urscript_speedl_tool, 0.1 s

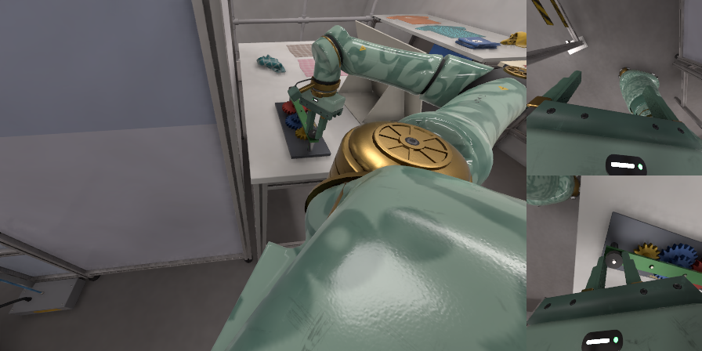R 153 342 483, 1 100 0, -59 0 81, 28. L -451 280 -280, 0 100 1, 47 0 88, 110. Base. Head -62 48. Camera 1278, 0 74 67, 100 0 0

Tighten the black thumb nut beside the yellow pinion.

speedl(in_tool([-0.001, -0.003, 0.001, -0.01, -0.02, 0.23]), a=5) # right
rq_move(220) # right
speedl(in_tool([0.000, 0.000, 0.000, 0.00, 0.00, 0.00]), a=5) # left
rq_move(0) # left
set_base([0.000, 0.000, 0.00])
set_head([0.00, 0.00])
